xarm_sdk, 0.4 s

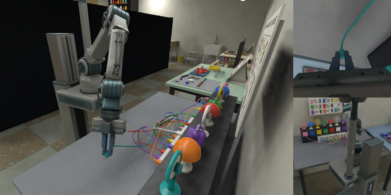R 465 -417 119, 9 -37 -92, 96 27 -1, 12. Camera 729 -752 526, -32 85 -42, 93 37 4
arm.set_servo_cartesian([465.1, -417.3, 119.0, -179.1, 22.3, 106.2])
arm.set_gripper_position(93)

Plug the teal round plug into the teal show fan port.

arm.set_servo_cartesian([502.8, -444.3, 138.8, -179.2, 22.1, 134.2])
arm.set_gripper_position(0)
